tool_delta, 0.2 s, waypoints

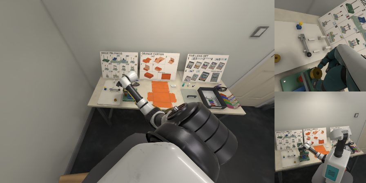R -116 628 552, 0 100 0, -61 0 79, 13, tips 15 27 125, 15 67 126, 6 43 74, -10 40 66, -21 39 60. Base. Head -41 51. Camera 763, 0 78 63, 100 0 0

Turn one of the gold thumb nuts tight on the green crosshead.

R501500501500501549495t500504499i500498500m500500500r500500500l500500500 B500500500
